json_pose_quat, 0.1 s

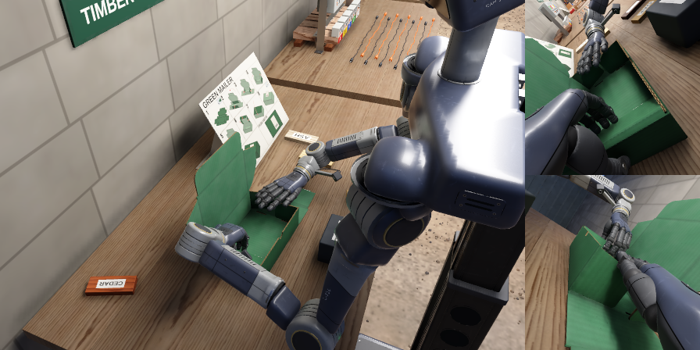R 399 -138 854, 12 60 -79, 25 75 61, 26, tips 49 106 74, 26 141 100, 4 154 102, -17 145 97, -40 122 85. L 426 97 900, 0 -14 -99, 1 99 -14, 47, tips 15 -15 124, 21 -77 126, 4 -78 126, -13 -76 122, -28 -79 109. Base. Camera 50 733 1767, 33 -70 -63, -91 -42 -1
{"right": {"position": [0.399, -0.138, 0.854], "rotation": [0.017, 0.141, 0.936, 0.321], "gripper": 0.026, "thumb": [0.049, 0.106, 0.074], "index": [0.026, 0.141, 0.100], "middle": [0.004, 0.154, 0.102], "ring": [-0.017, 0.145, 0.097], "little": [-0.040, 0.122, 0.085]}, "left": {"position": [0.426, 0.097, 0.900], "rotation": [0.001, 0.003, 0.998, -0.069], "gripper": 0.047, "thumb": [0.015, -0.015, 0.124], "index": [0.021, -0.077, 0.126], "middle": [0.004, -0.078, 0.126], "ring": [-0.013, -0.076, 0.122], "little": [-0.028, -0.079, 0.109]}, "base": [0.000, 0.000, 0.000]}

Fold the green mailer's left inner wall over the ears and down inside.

{"right": {"position": [0.398, -0.138, 0.849], "rotation": [0.014, 0.142, 0.938, 0.315], "gripper": 0.029, "thumb": [0.052, 0.104, 0.076], "index": [0.027, 0.144, 0.096], "ring": [-0.018, 0.145, 0.097], "little": [-0.041, 0.119, 0.089]}, "left": {"position": [0.426, 0.096, 0.890], "rotation": [0.002, 0.002, 0.999, -0.051], "gripper": 0.030, "thumb": [0.016, -0.023, 0.124], "index": [0.021, -0.072, 0.125], "middle": [0.004, -0.076, 0.125], "ring": [-0.013, -0.071, 0.122], "little": [-0.028, -0.073, 0.109]}, "base": [0.000, 0.000, 0.001]}
